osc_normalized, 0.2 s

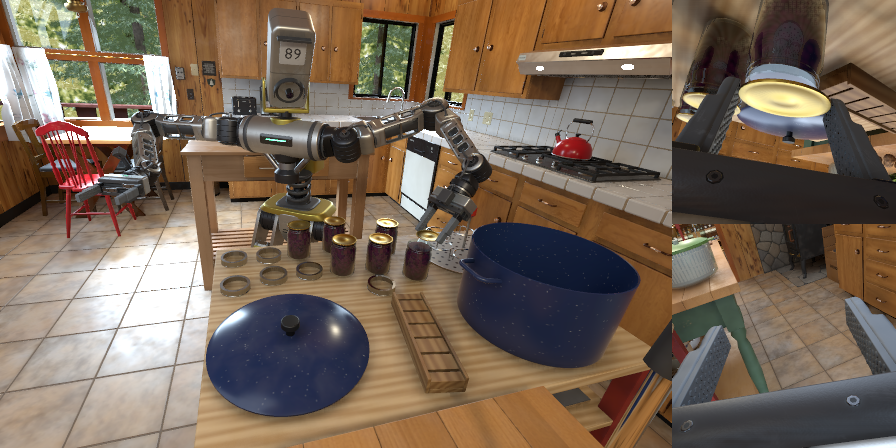R 535 -258 179, 96 29 -4, 29 -96 0, 88. L 247 529 125, 48 -40 -78, 64 77 0, 64. Base. Camera 1068 542 482, -87 -29 -41, -34 94 5

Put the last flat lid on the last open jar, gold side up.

[0.000, 0.000, 0.000, 0.000, 0.000, 0.000, -0.60, 0.033, -0.028, -0.068, -0.006, -0.015, -0.004, -0.06, 0.000, 0.000, 0.000]
